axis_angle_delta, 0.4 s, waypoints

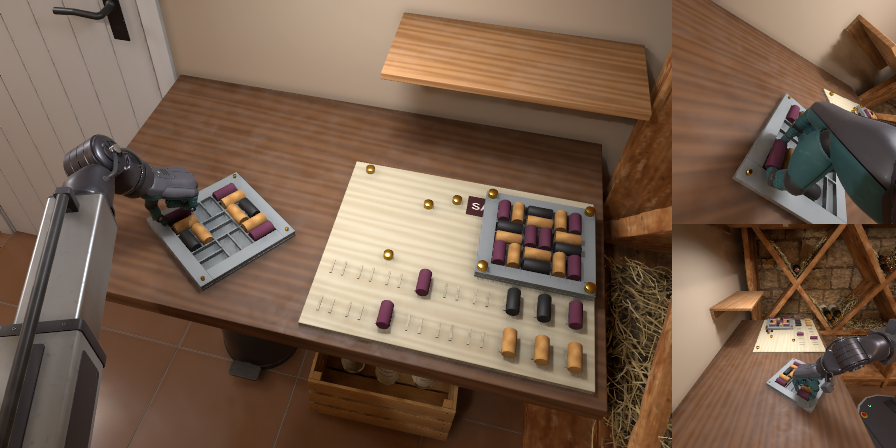R 797 3 892, 0 1 -100, 64 -77 -1, 21, tips 15 16 122, 15 70 123, 7 33 70, -8 28 64, -17 31 56. Base. Camera 42 -300 1725, 66 1 -75, 1 -100 0

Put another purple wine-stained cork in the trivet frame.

position: 0.0 0.0 -0.1; rotation: 0.65 0.12 0.75 0.2; gripper: 1.9; thumb: 0.0 0.0 0.0; index: 0.0 0.1 0.0; middle: 0.0 0.0 0.0; ring: 0.0 0.0 -0.1; little: -0.1 0.0 0.0
base: 0.0 0.0 0.0
